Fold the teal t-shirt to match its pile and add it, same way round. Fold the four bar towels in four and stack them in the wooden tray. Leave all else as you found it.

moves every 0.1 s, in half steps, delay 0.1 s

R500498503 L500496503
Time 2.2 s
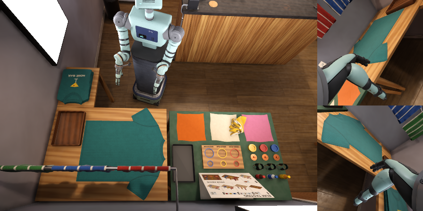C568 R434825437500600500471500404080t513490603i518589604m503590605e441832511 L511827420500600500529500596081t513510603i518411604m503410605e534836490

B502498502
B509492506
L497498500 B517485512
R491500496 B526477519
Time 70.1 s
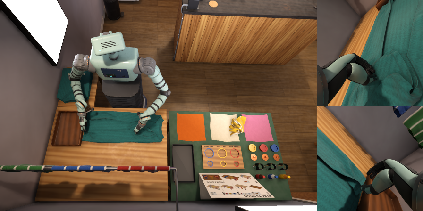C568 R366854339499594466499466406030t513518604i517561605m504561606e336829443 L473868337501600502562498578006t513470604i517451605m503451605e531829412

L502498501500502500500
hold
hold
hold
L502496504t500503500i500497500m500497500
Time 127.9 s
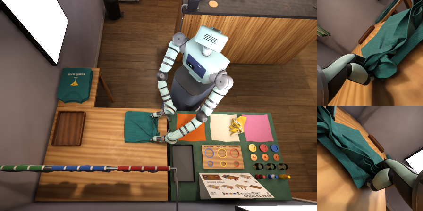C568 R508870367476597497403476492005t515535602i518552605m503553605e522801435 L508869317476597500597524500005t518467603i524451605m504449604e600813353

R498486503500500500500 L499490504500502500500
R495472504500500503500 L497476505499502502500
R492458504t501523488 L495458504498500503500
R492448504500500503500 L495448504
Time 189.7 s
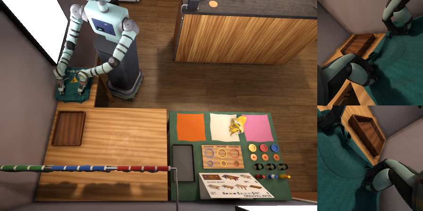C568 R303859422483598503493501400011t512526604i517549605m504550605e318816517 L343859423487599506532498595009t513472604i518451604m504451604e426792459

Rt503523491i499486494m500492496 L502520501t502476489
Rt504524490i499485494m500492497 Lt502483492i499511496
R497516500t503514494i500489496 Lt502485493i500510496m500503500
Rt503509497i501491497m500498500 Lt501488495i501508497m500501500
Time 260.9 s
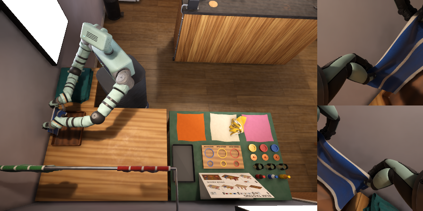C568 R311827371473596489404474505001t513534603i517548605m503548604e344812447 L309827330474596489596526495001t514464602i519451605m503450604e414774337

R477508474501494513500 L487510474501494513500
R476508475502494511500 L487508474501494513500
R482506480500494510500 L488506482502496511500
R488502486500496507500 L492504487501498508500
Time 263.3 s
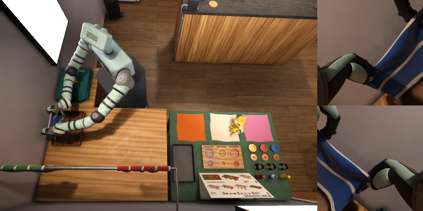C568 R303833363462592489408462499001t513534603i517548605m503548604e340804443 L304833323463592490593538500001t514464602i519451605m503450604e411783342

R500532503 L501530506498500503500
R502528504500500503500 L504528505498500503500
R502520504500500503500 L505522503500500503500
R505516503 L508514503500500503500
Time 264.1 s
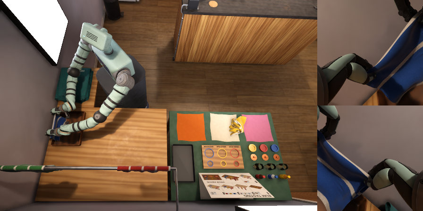C568 R307844363460591489409459499001t514534603i517548605m503548604e343807443 L307844322460591489591541501001t514464602i519451605m503450604e413791344

R537506504 L540506506e531484473
R532508503501500498500 L537508507e528498481
R529514504 L533512506500500497500
R527518504500500497500 L529514508
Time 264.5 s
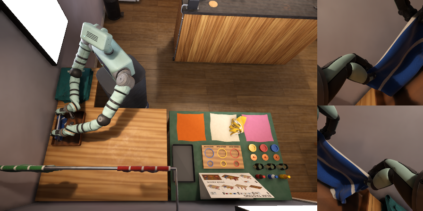C568 R314846363460591489408460499001t514534603i517548605m503548604e346809443 L315846322460591489591541501001t514464602i519451605m503450604e420789338

R525518503500500497500 L527516507500500497500
R523518502500500497500 L525518506501500496500
R522520503501500496500e506502495 L525520506
R524522505e502496494 L525520506500500497500
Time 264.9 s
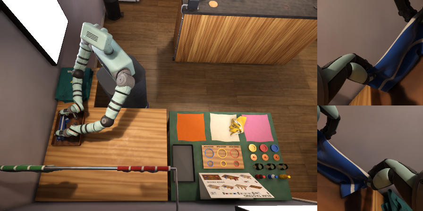C568 R320851363462592489408462499001t514534603i517548605m503548604e350811442 L320851322462592489592538501001t514464602i519451605m503450604e425792337

R522520503500500497500e501492491 L524520505500500497500
R522518503498500496500e501490491 L523520506500500497500
R525518503499500494500e503492490 L525518506501500496500
R525518503e504492488 L525516506501500496500
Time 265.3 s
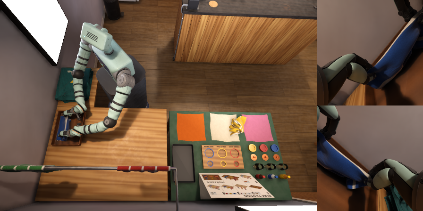C568 R325856363464593489407464499001t514534603i517548605m503548604e350810441 L325856323464593489593536501001t514464602i519451605m503450604e429796336

R525518503501500496500e505492489 L525516503499500494500
R523516502501500496500e505490489 L525518503
R522516503501500496500e505490489 L525518506500500497500
R524518505499500494500e505490489 L525518506501500496500
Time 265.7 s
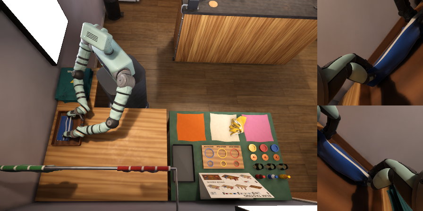C568 R331862363467594490406467499001t514534603i517548605m503548604e352809439 L331862323467594489594533501001t514464602i519451605m503450604e434799336

R525516503499500494500e506490487 L525516506501500496500
R523516502e509490487 L524516505499500494500
R519514504500500497500e508492489 L520514502
R514506505500500497500e506494492 L515506503
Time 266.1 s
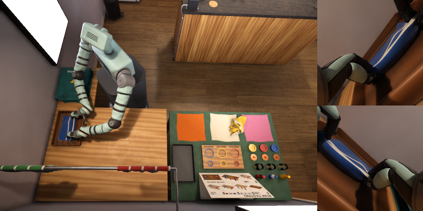C568 R336866363470595489405469499001t513534603i517548605m503548604e353807437 L336866323471595489595530501001t514464602i519451605m503450604e437800336

R508502503 L508502506
hold
hold
hold
hold
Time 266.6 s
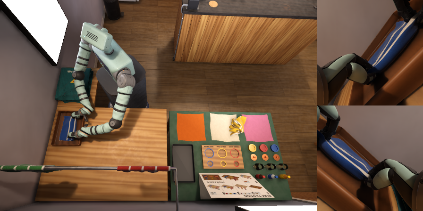C568 R337867363471595489404470499001t514534603i517548605m503548604e354806436 L337867323471595489596530501001t514464602i519451605m503450604e438801336

hold
hold
L499496504
hold
L500496503
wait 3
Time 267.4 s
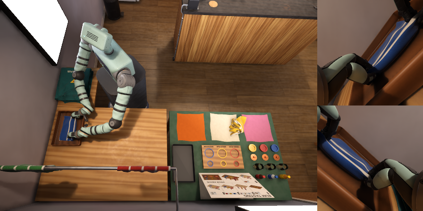C568 R337867363471595489404470499001t514534603i517548605m503548604e354807436 L337867323471595489596530501001t514464602i519451605m503450604e438800336

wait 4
R499496504 L499494504t500488495i498511496m500504499
R498496503t501511496i500491497m501497499 L498494503t501484493i498514495m501506498
R496496502t500507497i501493498m501498499 L497496505t500489495i499510496m501504498
R495496504t500499500i501500500m500502500 L498496503t500501500i500502499m501500500
Rt499493501i501504500m500504501 L498494503t499509502i501497500m500497501
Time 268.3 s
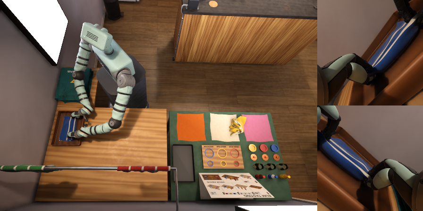C568 R336867363471595489404471499001t514534603i518548605m504548604e353806436 L337867323471595489596530501001t514464602i517451605m504450604e437800336

R498496503t499493501m500504501 L498494503t499510502
R498494503t499491501i500506501m500505501 L498494503t499512502i500494501m499495501
R496494502t500495500i500503500m500503500 L498494503t500505500i500497500m499498500
R495496504t500495500i500505500m500505500 L497494505t500505500i500495500m500496500
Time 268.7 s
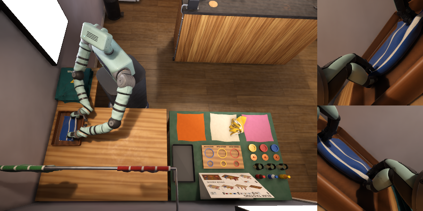C568 R336866363471595489404471499015t513526604i518553605m504553605e353806436 L336866323471595489596530501016t513475605i518447605m503446605e437800336

Rt500498500i500502500m500502500 Lt500501500i500498500m500498500
R498496503t500495500i500505500m500505500 L498496503t500504500i500495500m500495500
R498494503m500503500 L498496503i500497500
Rt500497500
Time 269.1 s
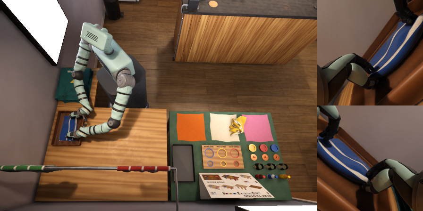C568 R335866363471595489404471499024t512521604i518557605m503558605e352806436 L335866323471595489596530501024t513478604i518442605m503442605e436800336

hold
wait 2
R508496503t500499500i500501500m500501500 L509494504t500502500i500499500m500499500
R515496503t500498500i500502500m500503500e503494492 L515494503t500503500i500498500m500498500
R519492504 L521490505501500498500i500498500
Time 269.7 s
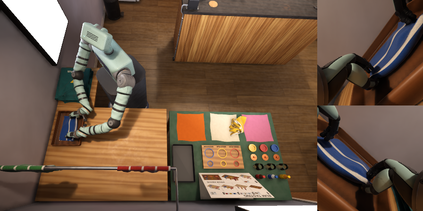C568 R335866363471595489404470499027t512519604i518559605m503559605e352806436 L336866323471595489596529501027t513480604i518441605m503440605e436800336

R522484503500500497500t500498500i500502500 L523486506i500498500
R520478502e496490495 L521478505500500497500m500499500
R515474503500500497500e490482493 L517472504498502496500t500501500i500499500
R509470504501500496500e486484495 L510468503500500497500
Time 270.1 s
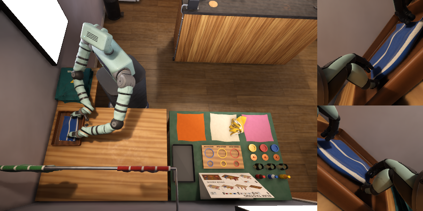C568 R340864363472595489404472499032t512517604i518562605m503562605e352805436 L340864323472595489596528501032t512483604i518439605m503439605e442800334

R508468503t500499500m500501500e486484495 L507468505501500496500i500499500m500499500
R503466502501500496500e486484495 L505468503
R503466502t501499500i500501500m500501500e488488499 L502468504500500497500t500501500i500499500m500499500
R505468503500500497500 L504468505501500496500
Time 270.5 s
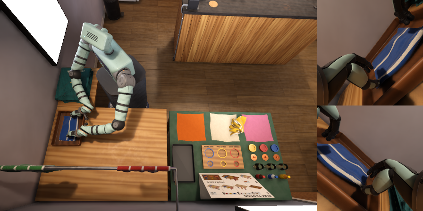C568 R341857363475596489403475499033t512517604i518562605m503562605e348802435 L342857323475596489597526501033t512483604i518438605m503438605e444796332

R505468503500500497500t500498500i500502500m500501500 L505466503501500496500t500502500i500499500m500499500
R503468502501500496500 L503466502501500496500
R503468502501500496500m500502500 L502468504501500496500i500499500m500498500
R502468504499500494500 L502468504499500494500i500499500m500499500
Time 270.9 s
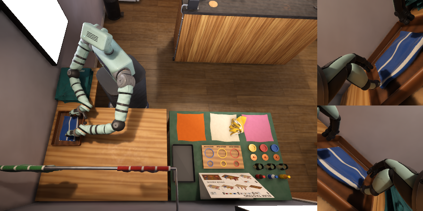C568 R342850363478597490402478499036t513515604i518564605m503564605e346800436 L343850323478597490598522501036t512485604i518437605m503436605e445791329

R502468504t500499500i500501500 L503466502t501502500i500498500m500499500
R502468504500502497500 L502466504500500497500m500499500
R503468502501502496500t500498500i500501500e492488497 L502468504501500496500
R500474503 L503474502t500501500
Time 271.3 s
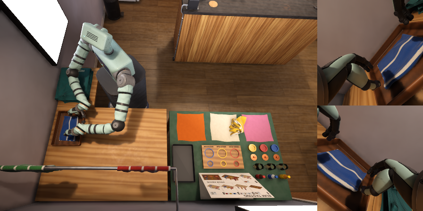C568 R343844363481598489402481499038t512514604i518565605m503565605e344800436 L343844323481598489598520501039t513486604i518435605m503435605e446787328

R500480503500500497500 L500480503500500497500
hold
hold
R500496503
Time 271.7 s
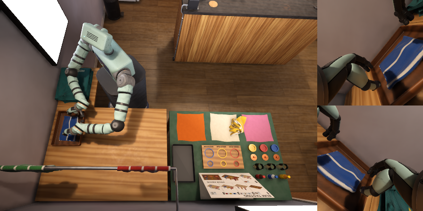C568 R343841363483598489401483499039t512513604i518565605m503565605e343798436 L343840323483598489598517501040t513487604i518435605m503435605e445785327

L502496504
hold
R499496504500498500500
R492496511500494503500
R481494521500488503500
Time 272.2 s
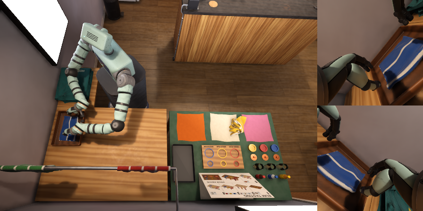C568 R343841363483598490402483499039t512513604i518565605m503565605e343798436 L343840323483598489598517501040t513487604i518435605m503435605e445785327

R469492530502480504500
R459492537504474505500
R455494539504472505500
R453496538503472507500e441472552
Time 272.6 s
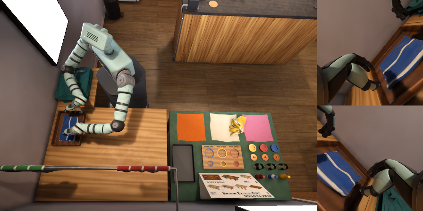C568 R336840368481598488403480485040t512513604i518565605m503565605e333797444 L343840323483598489598517501040t513487604i518435605m503435605e445785327

R453496535503472507500e446466552
R453496535503472507500e451468556
R451500534501472506500e455470556
R450504533500472507500e458472559
